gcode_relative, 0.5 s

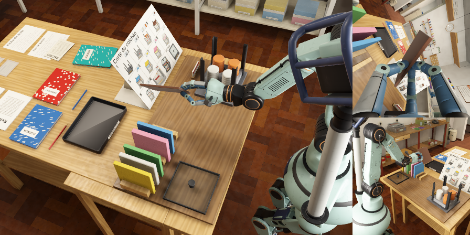R 480 167 318, 93 33 -16, 36 -72 59, 5, tips 0 -15 147, 7 5 147, -7 5 146. Base. Camera -40 807 1257, 40 -44 -80, -79 -61 -6

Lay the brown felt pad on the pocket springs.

G91 G1 X8.9 Y-115.6 Z0.2 A-17.5 B-3.1 C0.6 S0.0
